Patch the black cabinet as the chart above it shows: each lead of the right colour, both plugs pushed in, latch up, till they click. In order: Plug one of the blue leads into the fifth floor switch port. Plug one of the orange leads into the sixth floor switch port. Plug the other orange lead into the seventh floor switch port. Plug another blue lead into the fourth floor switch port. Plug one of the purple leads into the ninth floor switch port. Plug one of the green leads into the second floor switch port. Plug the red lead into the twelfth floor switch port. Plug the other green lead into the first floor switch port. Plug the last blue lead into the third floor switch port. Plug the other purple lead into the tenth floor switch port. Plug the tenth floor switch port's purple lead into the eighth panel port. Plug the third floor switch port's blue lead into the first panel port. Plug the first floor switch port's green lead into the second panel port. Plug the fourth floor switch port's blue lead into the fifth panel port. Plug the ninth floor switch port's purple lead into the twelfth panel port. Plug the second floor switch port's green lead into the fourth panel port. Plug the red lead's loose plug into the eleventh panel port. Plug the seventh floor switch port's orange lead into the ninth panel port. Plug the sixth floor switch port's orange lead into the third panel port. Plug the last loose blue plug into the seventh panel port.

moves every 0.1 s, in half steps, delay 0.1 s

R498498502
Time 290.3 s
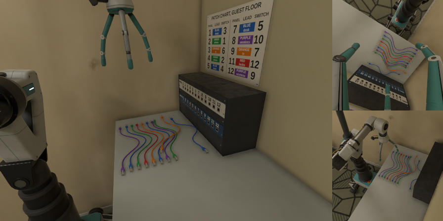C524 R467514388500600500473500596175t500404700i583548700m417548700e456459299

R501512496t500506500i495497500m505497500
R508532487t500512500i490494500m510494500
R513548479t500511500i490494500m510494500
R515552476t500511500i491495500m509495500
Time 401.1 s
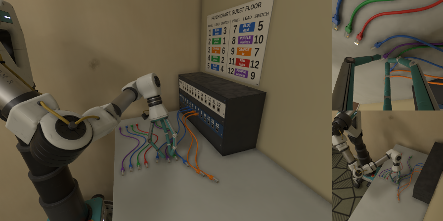C524 R497605380522592467589495546016t500471699i506504699m494503700e440545323

R498504500500502500500
R496512499
R496518501
R498516502
R498510502
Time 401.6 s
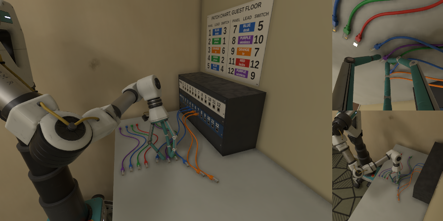C524 R496607380522592466589495545016t500471699i506504699m494503700e439546323

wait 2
Rt500502500i498499500m504499499
Rt500504500i497498500m504498499
hold
Rt500504500
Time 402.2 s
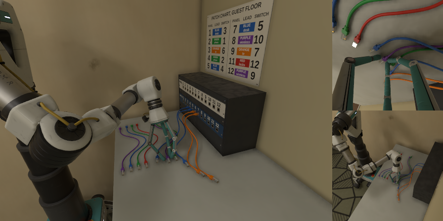C524 R496608380522592466589495545013t500473699i505503699m494502700e439546324

Rt500504501
hold
Rt500501500
Rt500505498i493496497m508497497
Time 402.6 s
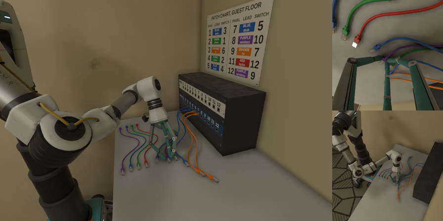C524 R496608380522592466589495545010t500477700i505503700m494502700e439546324

Rt500510496i486492493m515493493
Rt500514496i481489491m520490491
Rt500508498i487492494m514494494
hold
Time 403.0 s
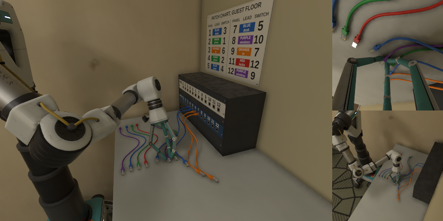C524 R496608380522592466589495545007t500479698i504502699m496501699e439546324

R498496502
R498490502
R498476502
R500456502500498498500
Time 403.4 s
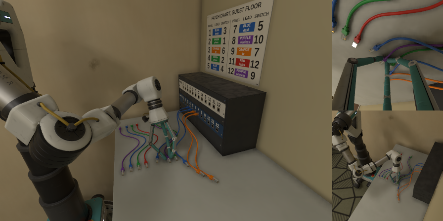C524 R496608380522592466589495545007t500479699i504502699m496501699e439546323

R505446509498488498500
R512450516496476497500
R517460524493464495500
R519468527493458493500
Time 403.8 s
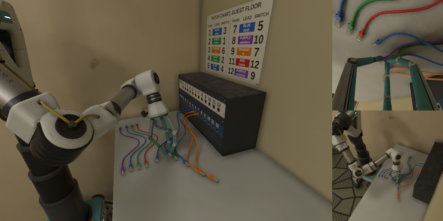C524 R498600381526591467585495552007t500479699i504502699m496501699e442543323

R520470529493454493500
R521472527493454493500e525470481
R523472527493454491500
R521474527495454491500
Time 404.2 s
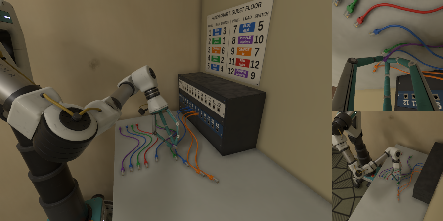C524 R503595386538588472568494573007t500479699i504502699m496501699e446539321

R521474527495452491500
R519476525495452493500
R519478525497452494500
R519480525497454494500
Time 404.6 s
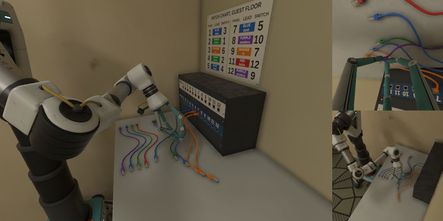C524 R507591391547586480548494587007t500479699i504502699m496501699e448536318

R519478525499454494500
R519478525497454494500
R519480525499454494500
R519478525499454492500
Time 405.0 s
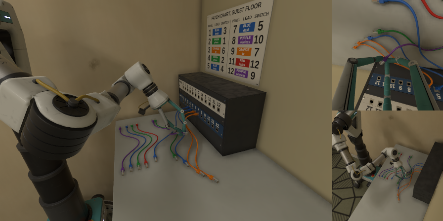C524 R511588395554584493522494597007t500479699i504502699m496501699e449531313

R521476523499452492500
R519474525499452494500
R521472525501452494500e511460461
R521470525501454494500
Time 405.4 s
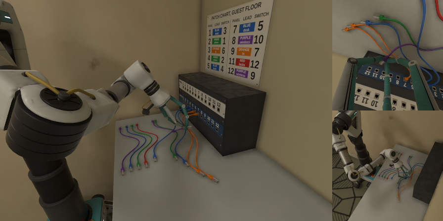C524 R515584400558581508494495600007t500479699i504502699m496501699e451527307

R523468525501454492500
R523466525501454492500
R525472527501452492500
R529486528503452492500
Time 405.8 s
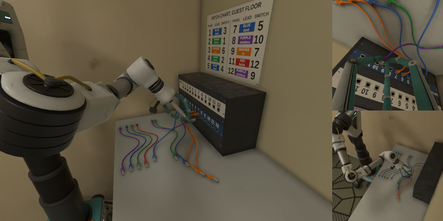C524 R520579406556579525464496593007t500479699i504502699m496501699e453519301

R535508529503458490500
R537530525504468488500
R531544522502476488500
R526548520501484490500
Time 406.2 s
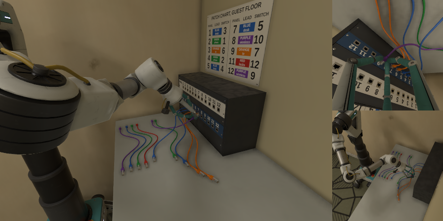C524 R525581412553575539443497582007t500479699i504502699m496501699e453518300

R518536514
R509522507503496496500
hold
R498500502500500498500
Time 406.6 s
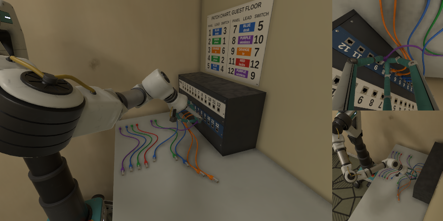C524 R529587414553573543439498579007t500479699i504502699m496501699e452521301

hold
hold
R505496505499502506500
R511496506499504510500
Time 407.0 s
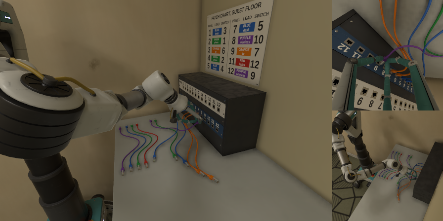C524 R529587414554573543439499579007t500479699i504502699m496501699e452521302

R515496506499504510500
R512500504
R506502497
R503506492
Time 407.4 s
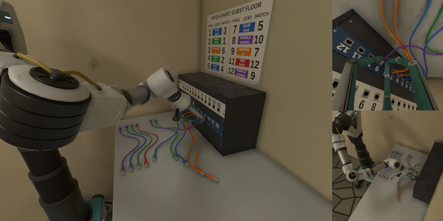C524 R531587415551576541440496580007t500479699i504502699m496501699e454519304

hold
hold
hold
hold
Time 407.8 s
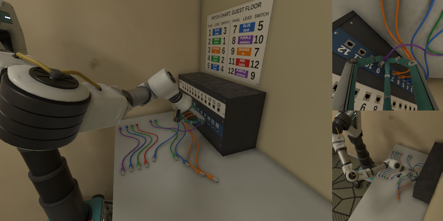C524 R532588414551576541440496580007t500479699i504502699m496501699e454519304

R501494504497506510500
R503492506491512519500
R507488511488516527500
R504486513488518531500t500509498i485492494m514493494
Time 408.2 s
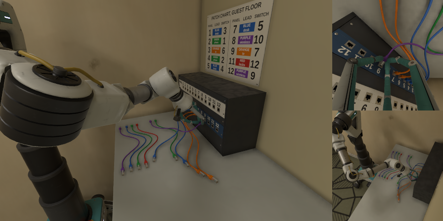C524 R532588414547580537444494583007t500480698i505502699m497501699e457517308

R507486511490520531500t500510497i483491492m515492493
R504486513492522529500t500511497i481490491m517491492e531468553
R504486513495524520500t500512497i480490491m517490492
R504484513498524512500
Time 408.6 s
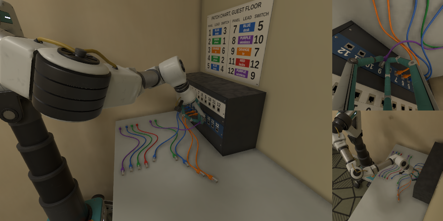C524 R533587415536589528456490589006t500480698i505502700m498501699e462512316

R502488512499518504500
R505490511498512500500
R505492511499508496500t500512496
R505494509499506494500
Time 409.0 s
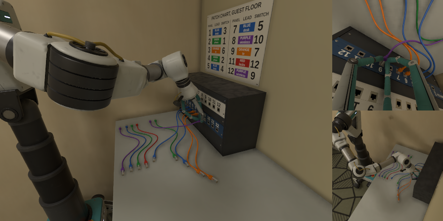C524 R533585416536590523465490593006t500480699i505501700m498501699e463512320

R505494507501506492500
R507494507503506492500
hold
hold
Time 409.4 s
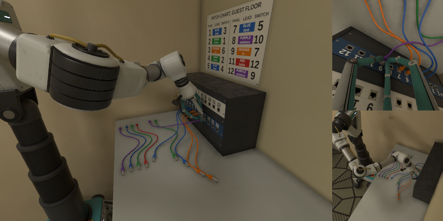C524 R534585417539589522469491594006t500480698i505501700m498501699e463513320

hold
R503494504500500498500
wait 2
Rt500495500i500502500m497503501
hold
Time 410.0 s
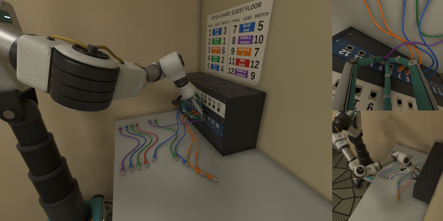C524 R534585417540589522470491595006t500480698i505501700m498501699e463513320

R504496503t500495500
Rt500495500m497502501
Rt500498500m495503501
Rm493503501
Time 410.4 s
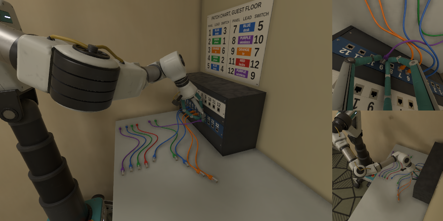C524 R534585417540589522469491595014t500472698i507503700m496503699e463513320

Rt500501500
Rm493502501
Rm492502502
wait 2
R492500501494494499500t500502501i495498499m503499500
R482504500490488501500
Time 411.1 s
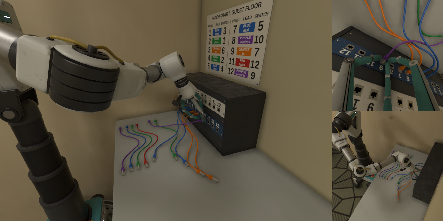C524 R534585417541589522469491595014t500473698i507504700m495503699e463513320

R471508494484482500500t500503501m503499500
R467508492484480500500t500504501m503499500
R475504491488484500500t500504500
Rt500505500
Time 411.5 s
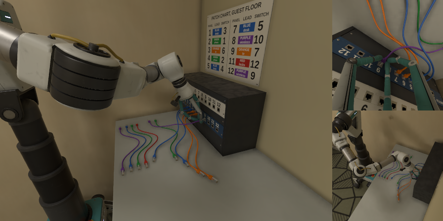C524 R531586416539590519461497592010t500477700i505503700m495502700e463512320

R494500499t500505500
R496500501498500500500t500505500i495497499m505498499
Rt500505500i494497499m506497499
R496498499t500501500
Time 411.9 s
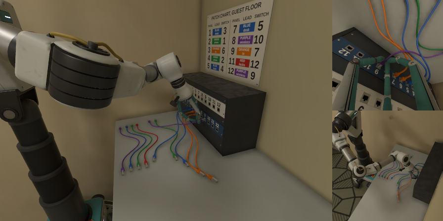C524 R529587415538591518457500590006t500483700i505502700m495502700e463512319

R498498500t500515495i480489490m521490490
Rt500531487i462479477m538480476
R500498500t500541479i450473463m550473462
R500496502t500540480i451473464m550473463
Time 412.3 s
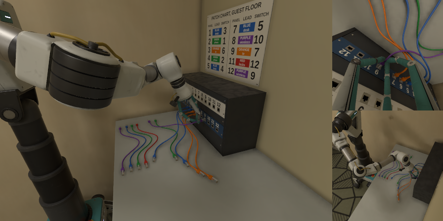C524 R529587414538591517458500591001t500486699i504500700m497500700e463512319

R502494502m549473464
R505490505i451474465
R509490505
R513490506
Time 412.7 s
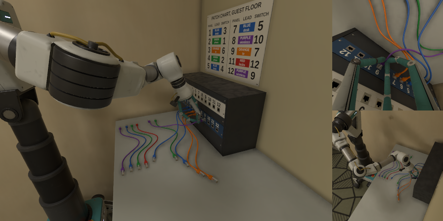C524 R530587414538591517458500591000t500486698i504500699m497500700e463511320

R517492506
R519492509
R521490509
R525490511
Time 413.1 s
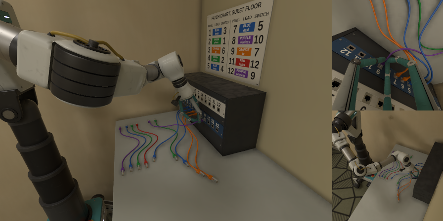C524 R531587414537591517458500591000t500487698i504500699m498501700e464511321

R529490512
R531488512
hold
R519494509
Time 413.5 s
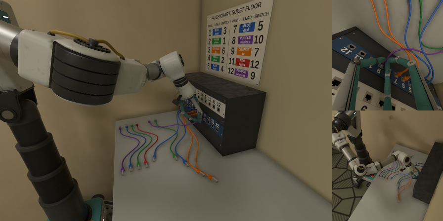C524 R532586415537591517458500591000t500487698i504500699m498501699e464511323

R514492504
R508494503
R502496502
R498496502
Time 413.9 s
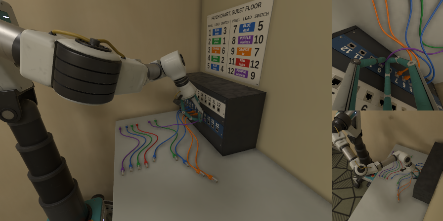C524 R532586415537591517458500591000t500487698i504500699m498501699e464511322

R494496501
R494496501
hold
hold
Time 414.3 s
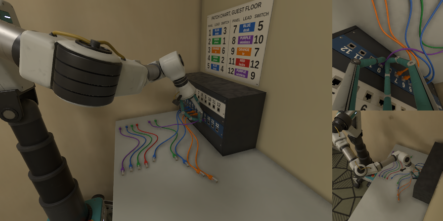C524 R532586415538591517458500591000t500487698i503500699m498500700e464511321

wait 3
R494496501
hold
hold
Rt500509495i479490489m521489488
Rt500488499i502503500m497503500
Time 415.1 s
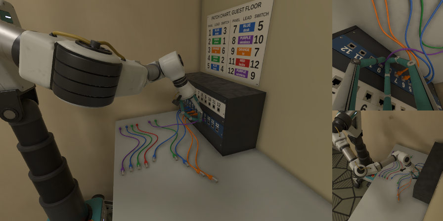C524 R532586415538591517458500591001t500485698i503499699m497500700e464511320

R494496501t500489498
Rt500487499
Rt500491501
Rt500497503
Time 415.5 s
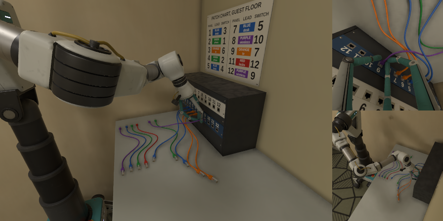C524 R531586415538591518458500591016t500470697i506503699m494503700e464511320

hold
Rt500502501
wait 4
R500498502
hold
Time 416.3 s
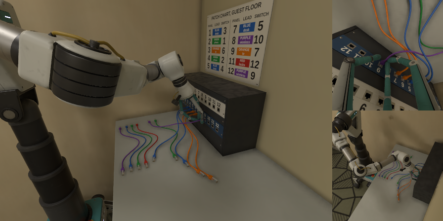C524 R531586415538591517458500591016t500471699i506503699m494503700e464511320

hold
hold
hold
R484480498
R470462498500498500500
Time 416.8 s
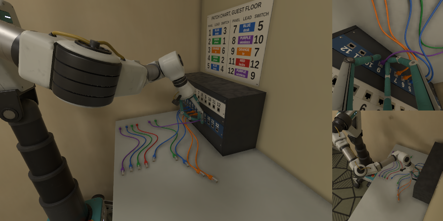C524 R531586415538591517458500591016t500471699i506503699m494503700e464511320

R451450506500490500500
R441454517500482500500
R437470534500470500500
R439488547500462502500
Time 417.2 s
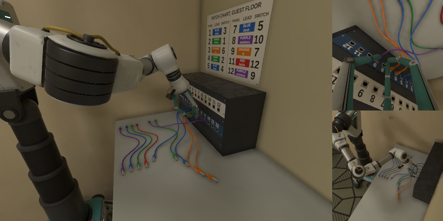C524 R522578417537591521450500586016t500471699i506503699m494503700e464509317

R442502555502456502500e504492503
R442508557502454502500
R444512557502454502500
R444514557500454502500
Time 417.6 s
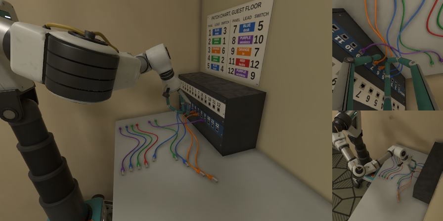C524 R512580427529591530429499570016t500471699i506503699m494503700e464508318

R444514559500454502500
R444516559502454502500
R444516557502454502500
R446516557502454502500
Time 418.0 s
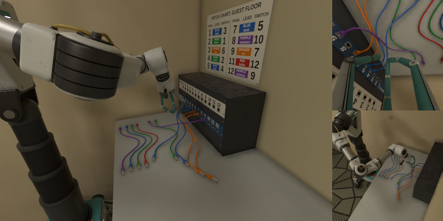C524 R504582436520591536414498552016t500471699i506503699m494503700e465508321

R446516559500454502500
R446516559500454502500
R444516561500454502500
R446516559500456500500
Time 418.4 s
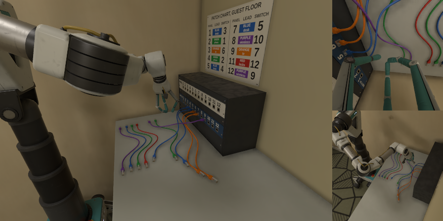C524 R492586447507591540403497523016t500471699i506503699m494503700e466509330

R446516559500456500500
R446516561500454502500
R446516561500454502500
R446516561500454502500
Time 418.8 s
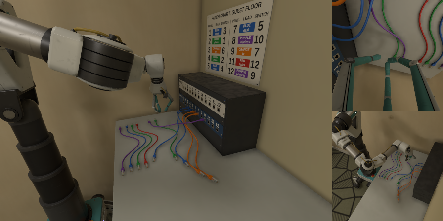C524 R483589457495591540400496496016t500471699i506503699m494503700e467509339

R446516561500454500500
R448514560500456500500
R455512553500464500500
R465510540498472502500e495496552
